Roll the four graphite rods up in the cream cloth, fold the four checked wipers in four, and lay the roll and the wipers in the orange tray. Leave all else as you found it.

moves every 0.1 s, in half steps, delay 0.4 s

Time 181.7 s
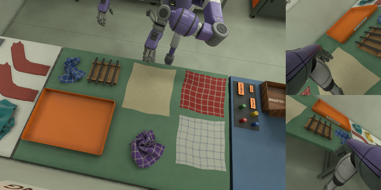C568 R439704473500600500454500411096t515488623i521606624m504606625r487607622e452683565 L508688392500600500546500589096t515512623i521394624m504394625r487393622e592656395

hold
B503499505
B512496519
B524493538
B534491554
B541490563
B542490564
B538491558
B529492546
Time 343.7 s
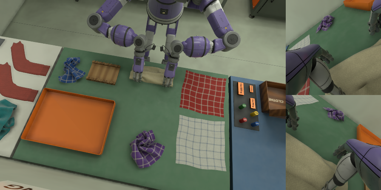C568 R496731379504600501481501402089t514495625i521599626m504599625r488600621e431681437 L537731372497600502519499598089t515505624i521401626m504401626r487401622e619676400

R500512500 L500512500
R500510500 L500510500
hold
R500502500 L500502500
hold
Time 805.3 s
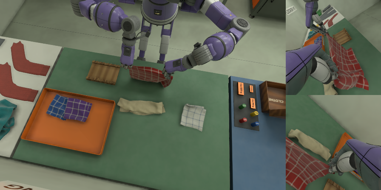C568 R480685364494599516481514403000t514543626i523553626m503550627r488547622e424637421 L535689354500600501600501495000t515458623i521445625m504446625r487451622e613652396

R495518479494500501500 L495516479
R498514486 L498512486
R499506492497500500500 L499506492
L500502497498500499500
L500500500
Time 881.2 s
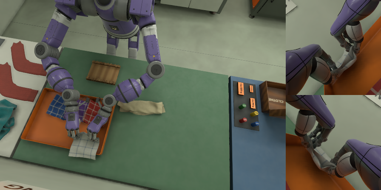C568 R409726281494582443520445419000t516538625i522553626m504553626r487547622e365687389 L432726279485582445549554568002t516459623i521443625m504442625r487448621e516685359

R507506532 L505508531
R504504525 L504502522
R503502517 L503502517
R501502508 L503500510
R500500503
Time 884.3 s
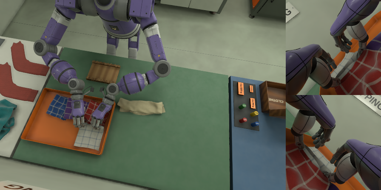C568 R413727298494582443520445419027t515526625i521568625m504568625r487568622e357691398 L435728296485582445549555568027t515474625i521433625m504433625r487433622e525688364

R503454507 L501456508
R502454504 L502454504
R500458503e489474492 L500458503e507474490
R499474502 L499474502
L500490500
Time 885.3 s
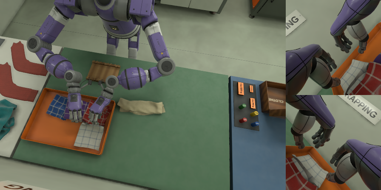C568 R413713301494582443520445419027t515526625i521568625m504568625r487568622e353684397 L436713299485582445549554568027t515474625i521433625m504433625r487433622e529681362

R496486512516508499500t500483500i500516500m500516500r500516500 L511486508515492496500t500516500i500484500m500484500r501487500
R497480515519510497500t500482500i500517500m500517500r500515500 L513480509519490497500t500518500i500483500m500483500r500485500
R496476519522512496500t500483500i500517500m500517500r500516499 L515474510522486496500t500518500i500483500m500483500r500483500
R493474520523514494500i500511500 L515474513525486496500r500486500
R495474521525514496500 L517476514525486496500
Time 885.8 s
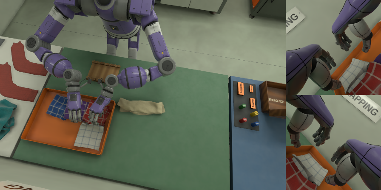C568 R413711304493587451516453413058t515511625i521583625m504583625r487584622e352682396 L438711301489587452547547575057t515489625i521417625m504417626r488419622e529679361

R493476520526514494500r500502500 L518474513524486497500
R496474519525514493500 L518476513526486498500
R495476521523514492500 L516476511526486498500e495470489
R495474521523516492500 L518476513526484498500
R493476520524516490500e502472487 L518476513526484501500
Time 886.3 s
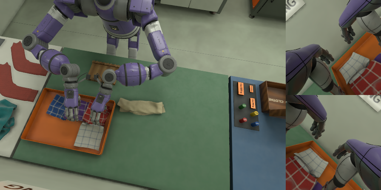C568 R411705309493595470504470405086t515497625i521597625m504597625r487597621e353675392 L442705304496595469539530587086t515504625i521403625m504403626r488402622e528672358

R492476519522516489500 L518476513525484503500
R491480516519514491500 L516478509520486502500
R494482515517512493500 L513482509519488501500
R498486510513508495500 L510488507514490500500
R497492508508506496500 L507490505509494501500
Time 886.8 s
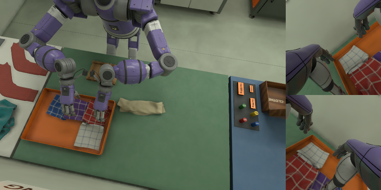C568 R410699315499600491489490401086t515497625i521597625m504598625r487598621e354669389 L447699308498600491526509596086t515504625i521403625m504403626r488402622e527666356

R498496503504504498500 L503494502504496501500
hold
hold
hold
B500501500
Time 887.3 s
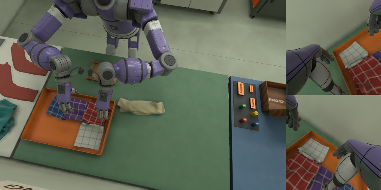C568 R409696318503600500481501402086t515497625i521597625m504598625r487598621e354667388 L449696311497600502519499598086t515504625i521403625m504403626r488402622e527664355

B499504500
B497509500
L503500500 B495514500
B493519500
B492523500
B490527500
B489530500
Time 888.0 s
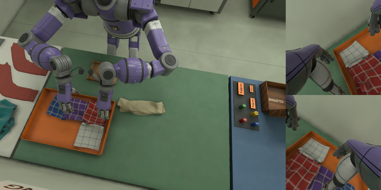C568 R411696318504600501481501402086t515497625i521597625m504598625r487598621e358667388 L451696311497600502518499598086t515504625i521403625m504403626r488402622e530664355

B488532500
B488535500
B487537500
B487539500
B486539500
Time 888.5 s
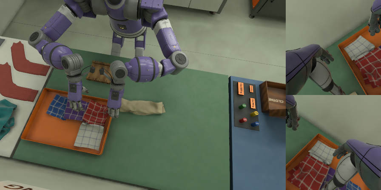C568 R427696321503600501481501402086t515497625i521597625m504598625r487598621e373667391 L468696313497600502518499598086t515504625i521403625m504403626r488402622e545664358

B486540500
B486538500
B487537500
B488535500
B488533500
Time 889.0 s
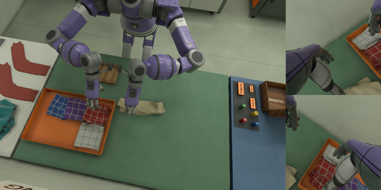C568 R446696324503600501481501402086t515497625i521597625m504598625r487598621e394667394 L486696316497600502518499598086t515504625i521403625m504403626r488402622e566664361

B489530500
B491526500
B492523500
B493519500
B495515501
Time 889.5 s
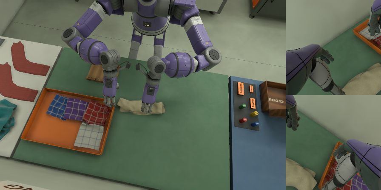C568 R466696327503600501481501402086t515497625i521597625m504598625r487598621e413667397 L506696319497600502518499598086t515504625i521403625m504403626r488402622e585664364

B497510501
hold
hold
hold
hold
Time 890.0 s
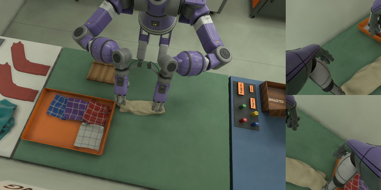C568 R477696328503600500482501402086t515497625i521597625m504598625r487598621e422667398 L517696321497600502518499598086t515504625i521403625m504403626r488402622e595664365

hold
hold
R500500500
hold
hold
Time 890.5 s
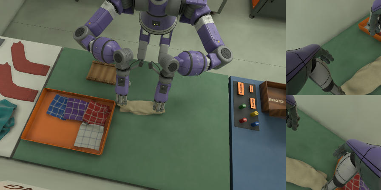C568 R477696328503600501482501402086t515497625i521597625m504598625r487598621e422667398 L517696321497600502518499598086t515504625i521403625m504403626r488402622e595664365

R500508500 L500508500
R501516498500498500500 L502516501500498500500
R501528498 L502528501
R501536498500496500500 L503536502500496500500
R501546496500496500500 L503546502500496500500
R501554496500496500500 L502554504500496500500
R502564497500496500500 L502564504500496500500
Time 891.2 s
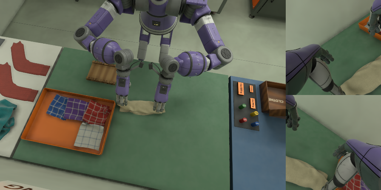C568 R477699328503600501482501402086t515497625i521597625m504598625r487598621e423669398 L518699321497600502518499598086t515504625i521403625m504403626r488402622e595666366

R501574498500496500500 L503574502500494500500
R500576497500496500500e501528513 L503576502e502530511
R501576498 L500576503e502528511
R500568497 L500568500e500526510
R502560501 L500560500
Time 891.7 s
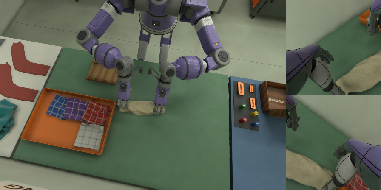C568 R478716327503600501487502401086t515497625i521597625m504598625r487598621e423676401 L519716321497600502513498599086t515504625i521403625m504403626r488402622e595673368

R500548500 L500550500
R500540500 L500542500
R500530500498500499500 L500530500
R502524501 L500522500
L500510500
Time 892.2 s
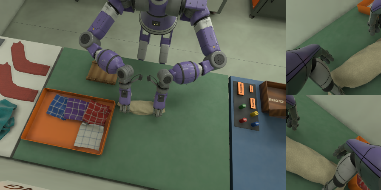C568 R478731327503600501487502401086t515497625i521597625m504598625r487598621e424683403 L519731322497600502513498599086t515504625i521403625m504403626r488402622e595680371

R500504500
hold
hold
hold
hold
